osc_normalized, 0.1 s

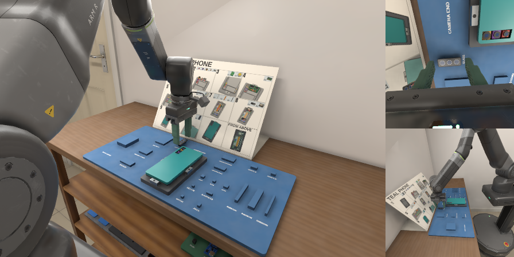R 610 119 38, 0 -1 -100, -100 9 0, 55. Camera 44 -223 384, 80 43 -43, 48 -88 1

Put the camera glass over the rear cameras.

[0.000, 0.000, 0.000, 0.000, 0.004, -0.003, 0.00]
